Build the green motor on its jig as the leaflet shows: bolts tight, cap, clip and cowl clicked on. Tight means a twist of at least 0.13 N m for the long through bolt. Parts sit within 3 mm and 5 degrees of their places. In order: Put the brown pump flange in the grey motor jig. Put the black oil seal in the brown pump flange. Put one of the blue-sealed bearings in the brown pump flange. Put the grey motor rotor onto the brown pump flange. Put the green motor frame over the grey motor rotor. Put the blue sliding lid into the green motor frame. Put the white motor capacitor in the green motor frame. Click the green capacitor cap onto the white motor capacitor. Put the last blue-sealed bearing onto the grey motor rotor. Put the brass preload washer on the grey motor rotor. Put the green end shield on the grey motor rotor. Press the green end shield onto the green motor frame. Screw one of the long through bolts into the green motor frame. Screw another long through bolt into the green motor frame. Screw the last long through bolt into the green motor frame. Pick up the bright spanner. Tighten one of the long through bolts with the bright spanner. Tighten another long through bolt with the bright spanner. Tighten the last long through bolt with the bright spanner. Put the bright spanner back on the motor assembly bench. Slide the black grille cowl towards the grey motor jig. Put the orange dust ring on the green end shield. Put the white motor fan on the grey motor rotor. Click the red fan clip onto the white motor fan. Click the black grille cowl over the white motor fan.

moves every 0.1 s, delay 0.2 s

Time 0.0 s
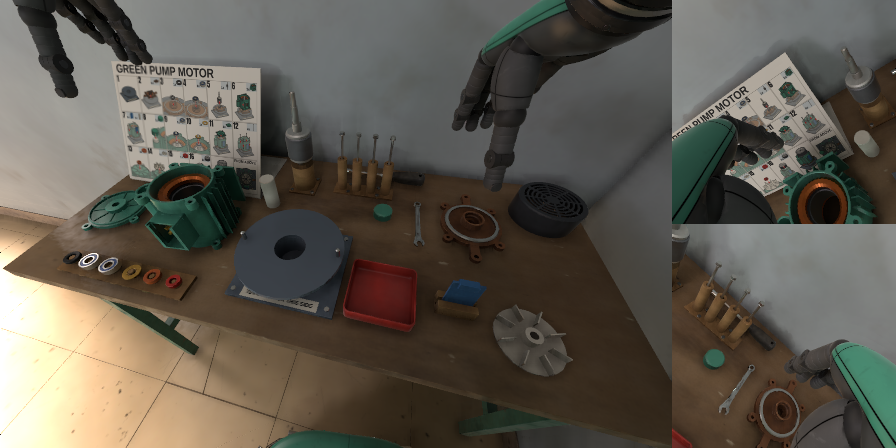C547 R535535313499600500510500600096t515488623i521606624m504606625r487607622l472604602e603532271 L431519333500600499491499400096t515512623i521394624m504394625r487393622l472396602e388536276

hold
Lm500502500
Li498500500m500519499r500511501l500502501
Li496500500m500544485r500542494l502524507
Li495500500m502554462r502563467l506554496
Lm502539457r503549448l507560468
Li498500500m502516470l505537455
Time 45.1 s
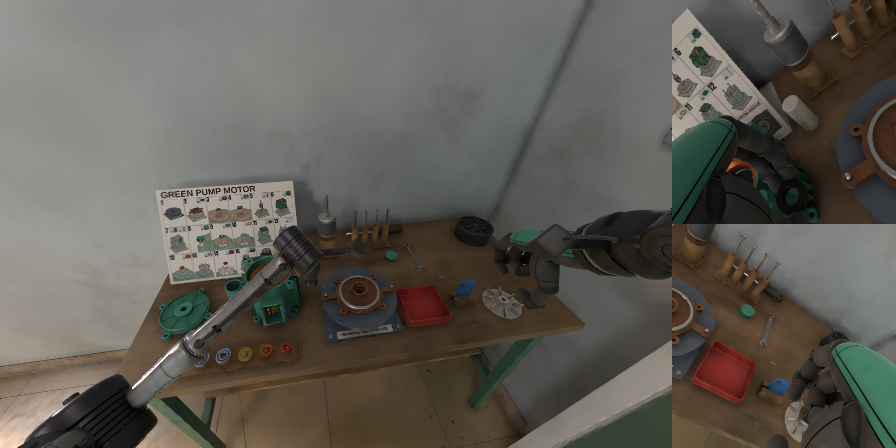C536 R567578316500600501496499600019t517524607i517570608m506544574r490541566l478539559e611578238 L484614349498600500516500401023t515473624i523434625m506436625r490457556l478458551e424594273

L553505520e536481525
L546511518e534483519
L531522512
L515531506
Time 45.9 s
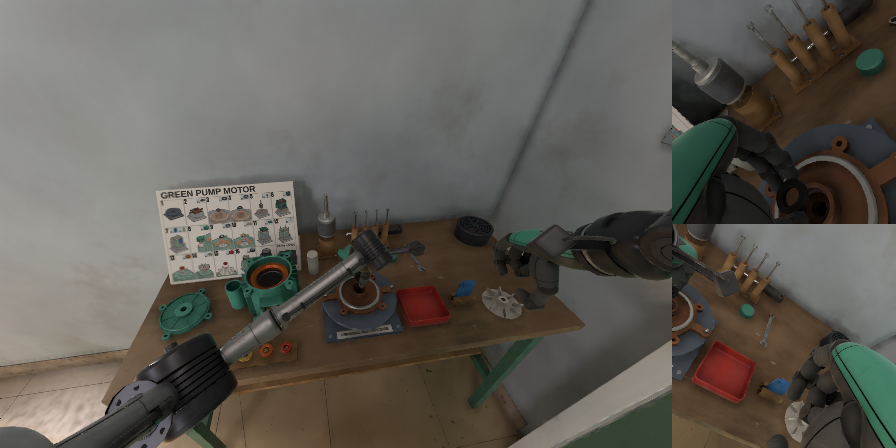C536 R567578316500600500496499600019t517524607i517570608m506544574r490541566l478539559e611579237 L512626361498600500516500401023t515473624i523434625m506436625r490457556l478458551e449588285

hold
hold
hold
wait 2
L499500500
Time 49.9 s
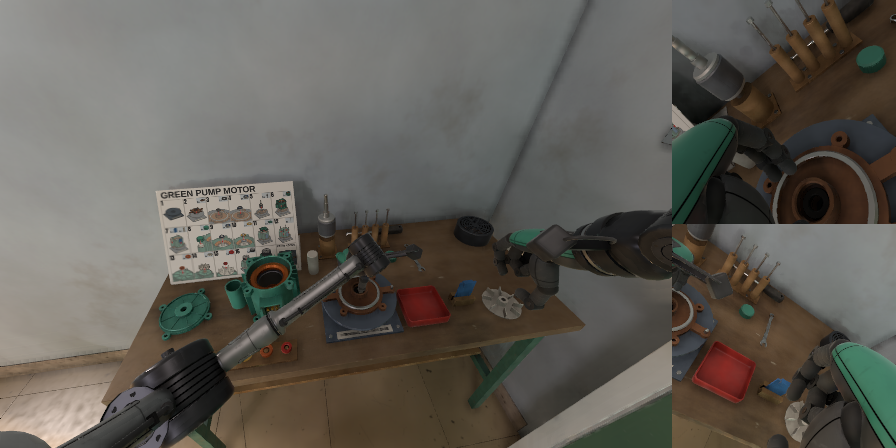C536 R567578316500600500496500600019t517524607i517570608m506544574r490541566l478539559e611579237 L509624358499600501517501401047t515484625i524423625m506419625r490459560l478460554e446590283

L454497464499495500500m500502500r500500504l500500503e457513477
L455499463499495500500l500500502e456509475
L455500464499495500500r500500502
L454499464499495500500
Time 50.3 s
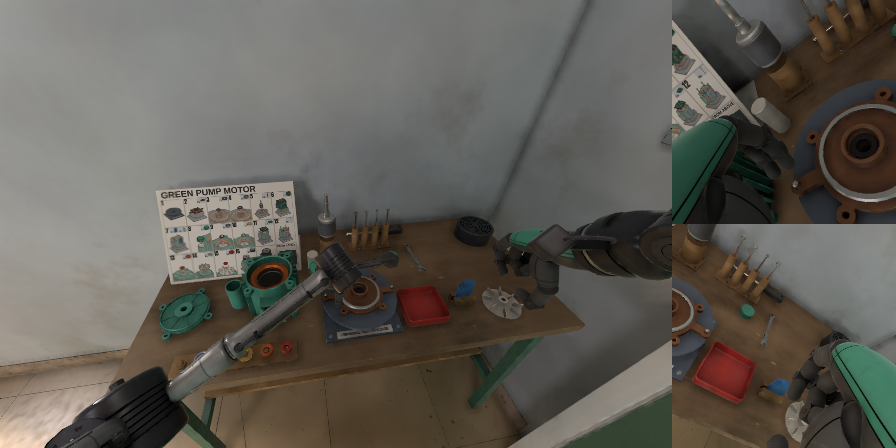C536 R567578316500600500496499600019t517524607i517570608m506544574r490541566l478539559e611579238 L491621344500600501524501403049t515485625i524421625m506421625r490460565l478460558e429596274

L453500464499495501500
L452501467499495501500l500501500
L450503472499494500500
L447505478499494500500e454483467
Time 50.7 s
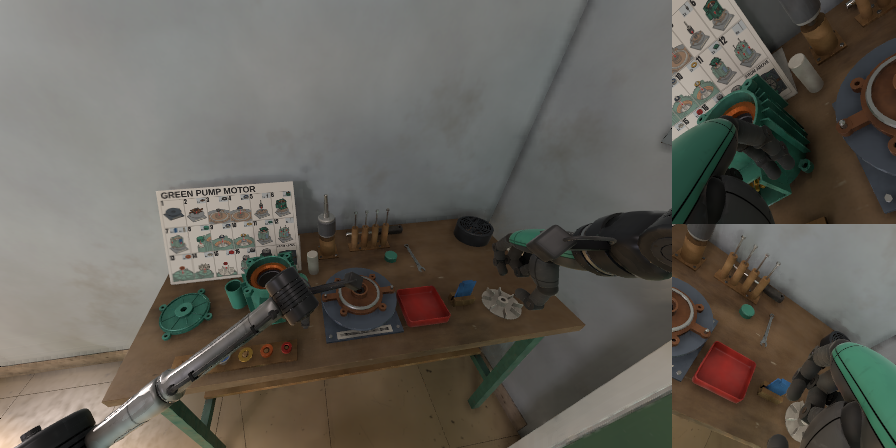C536 R567578316500600500496499600019t517524607i517570608m506544574r490541566l478539559e611579237 L473621330500600501530501405049t515485625i524421625m506421625r490460566l479461559e412596261

L445507484499494500500e453477469
L443509491500494500500
L443511495500494500500
L443511497499495501500
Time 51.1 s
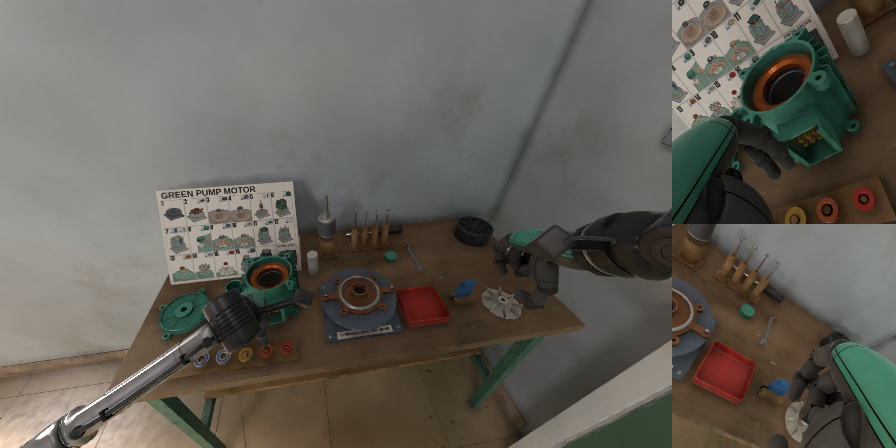C536 R567578316500600501496499600019t517524607i517570608m506544574r490541566l478539559e611578237 L454623323500600500537500407049t515485625i524421625m506421625r490460566l478461559e398591250

L443511497499495501500
L444510497500494500500e470456480
L448510498500494500500
L458515498500496500500
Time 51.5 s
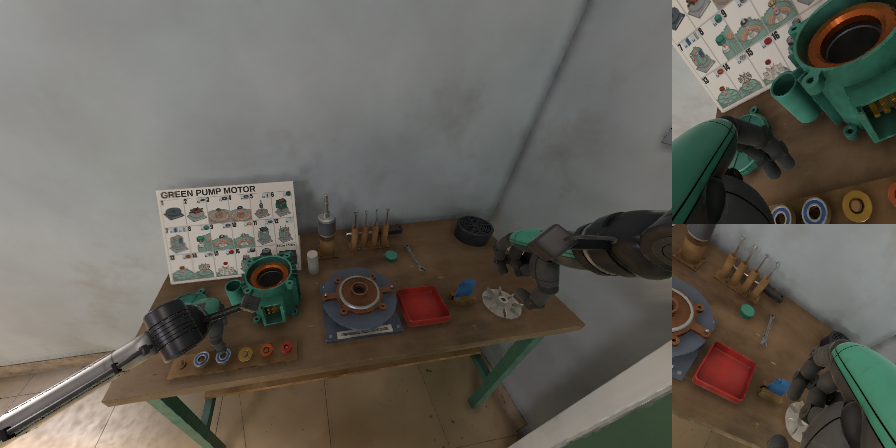C536 R567578316500600501496499600019t517524607i517570608m506544574r490541566l478539559e611579237 L429628321500600500545500410049t515485625i524421625m506421625r490460566l478461559e381572237

L470521499500497501500
L485524499
L495521500
L500514500500500500500
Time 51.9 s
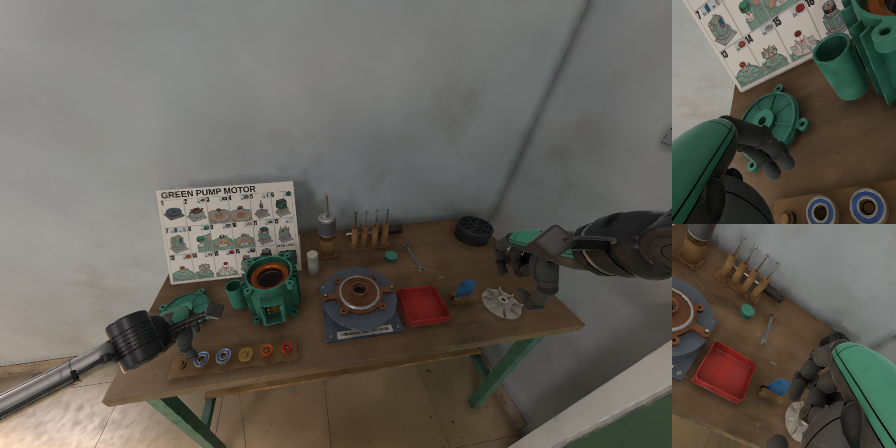C536 R567578316500600501496499600019t517524607i517570608m506544574r490541566l478539559e611579238 L416635321500600500548500413049t515485625i524421625m506421625r490460566l478461559e377566233

hold
hold
hold
L502513498
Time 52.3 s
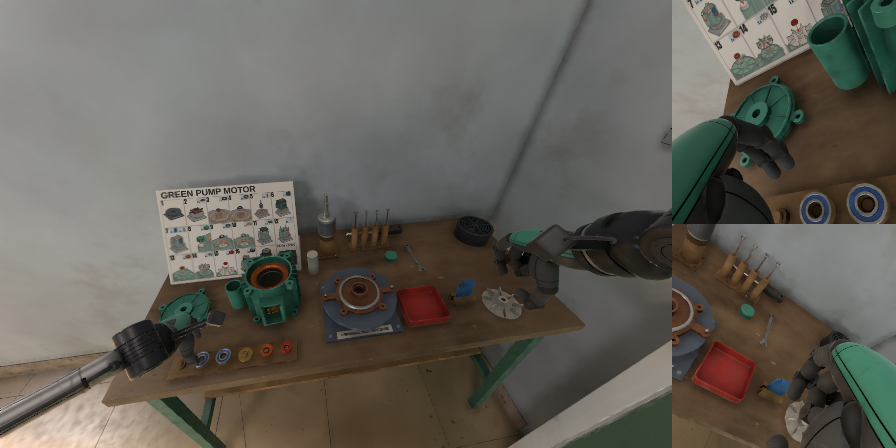C536 R567578316500600501496499600019t517524607i517570608m506544574r490541566l478539559e611579237 L416639321500600500548500412049t515485625i524421625m506421625r490460566l478461559e378568232

L503526498
L503530498
L501524500
L500514500
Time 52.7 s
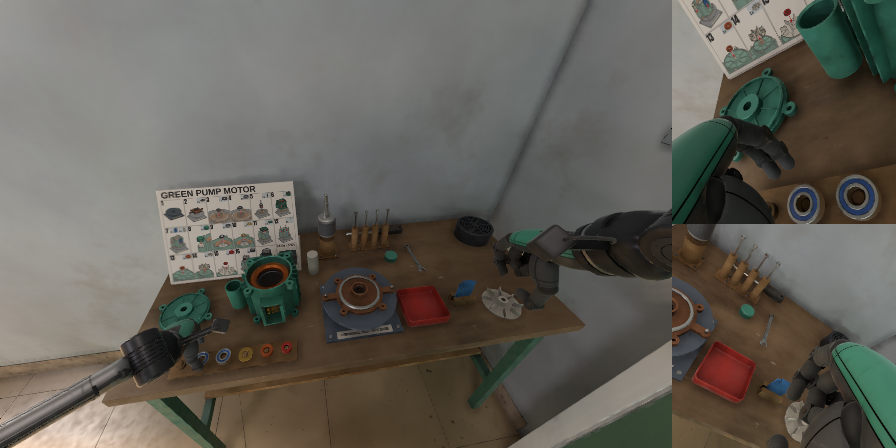C536 R567578316500600501496499600019t517524607i517570608m506544574r490541566l478539559e611579238 L416645320500600499549500413049t515485625i524421625m506421625r490460566l478461559e380572232

hold
hold
hold
Lt500495500i500505500m500505500
hold
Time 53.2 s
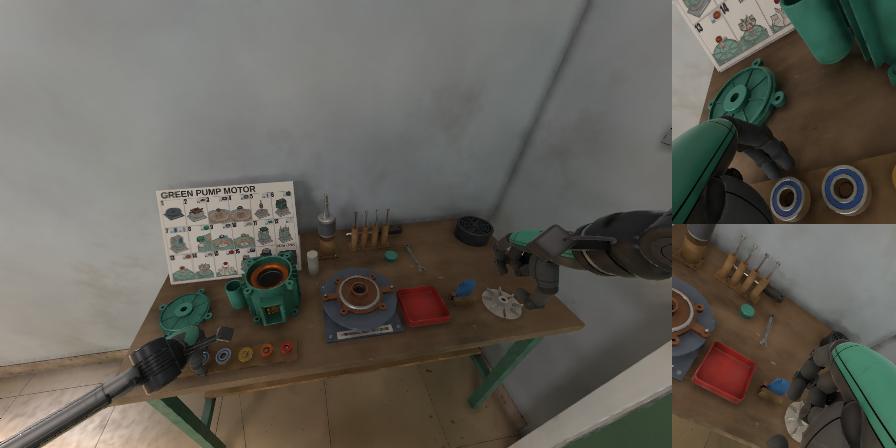C536 R567578316500600501496499600019t517524607i517570608m506544574r490541566l478539559e611579238 L416650320500600500548500413049t515485625i524421625m506421625r490460566l478461559e383576231

Lt500495500i500505500m500505500
Lt500495500i500505500m500505500
Lt500496500i500505500m500505500
Lt500495500i500505500m500505500
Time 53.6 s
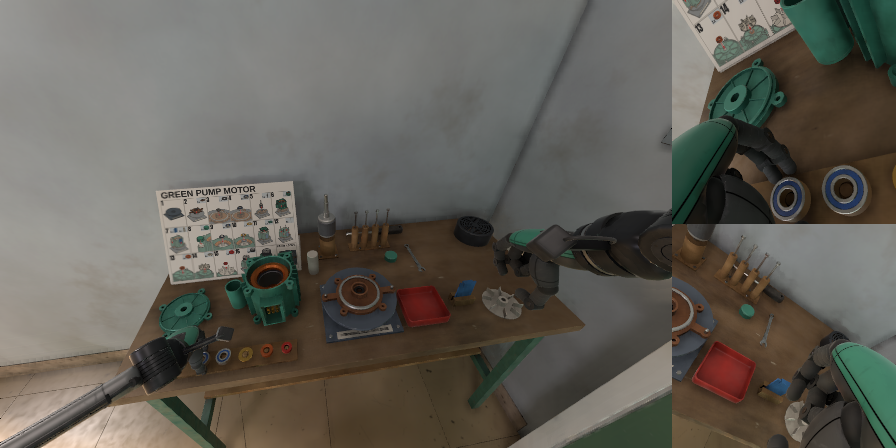C536 R567578316500600501496499600019t517524607i517570608m506544574r490541566l478539559e611579237 L416650320500600500548500413037t515480625i524427625m506427625r490460566l478461559e383576231

Lt500495500i500505500m500505500
Lt500500499i500505500m500501500
Lt500496499i499502500m500502499
Lt501488497i499503499m500504498r500500498l501499498
Lt501482496i499505498m500507498r500500497
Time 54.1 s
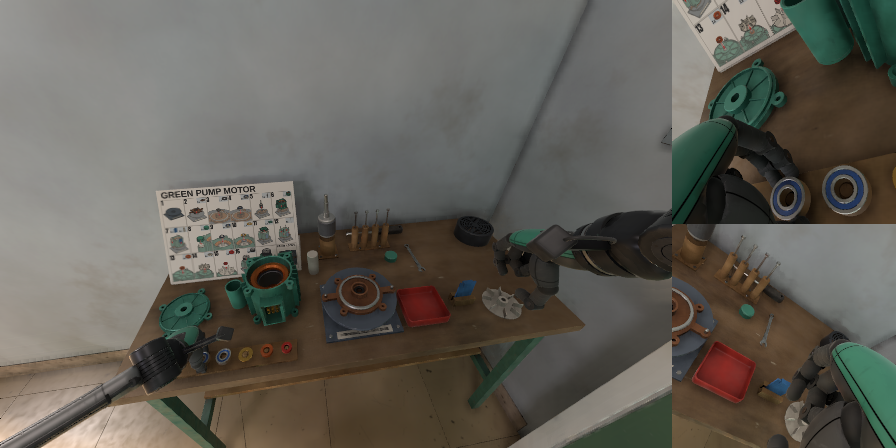C536 R567578316500600501496499600019t517524607i517570608m506544574r490541566l478539559e611579237 L416650320500600500548500413031t515478625i524433626m506431626r490460566l478461559e383575231

Lt501487497m500505498l501499497
Lm500506498r500500497
Lt501488498m500507498r500500497l500500498
Li499506499r500500497l500500498
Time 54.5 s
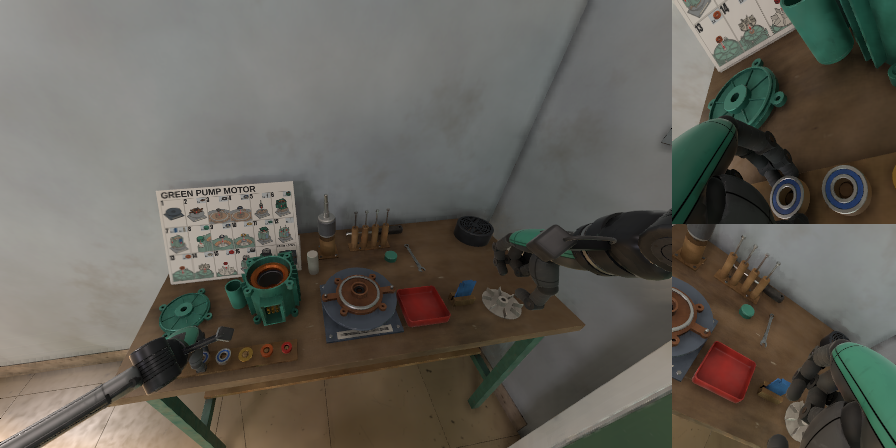C536 R567578316500600501496499600019t517524607i517570608m506544574r490541566l478539559e611579237 L416650320500600500548500413028t515475624i524432625m506431625r490460563l479460557e383576231

Lt501487497r500500497l500500498
Lt501486497l500499498
Li499507498r500499497l500499498
Ll500499498
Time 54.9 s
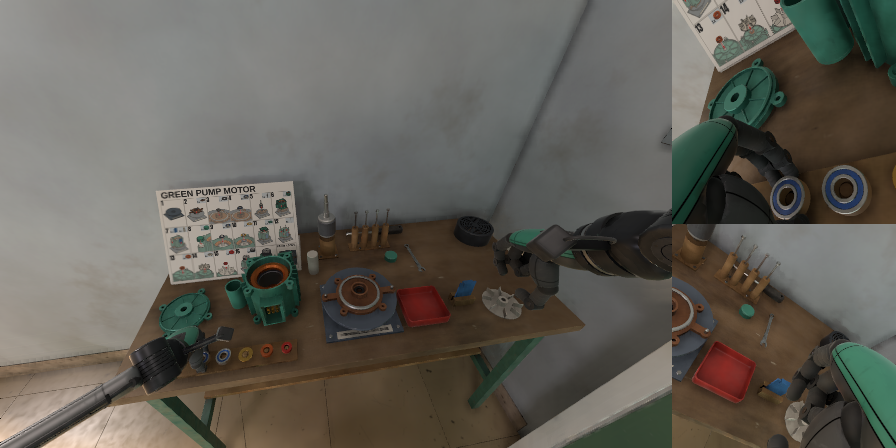C536 R567578316500600501496499600019t517524607i517570608m506544574r490541566l478539559e611579237 L416650320500600500548500413028t515475624i524432625m507432625r491460559l479460554e383576231

Lt500485496m499508497l500499498
Lr499499499
hold
Lt501484496i499507498r499499499
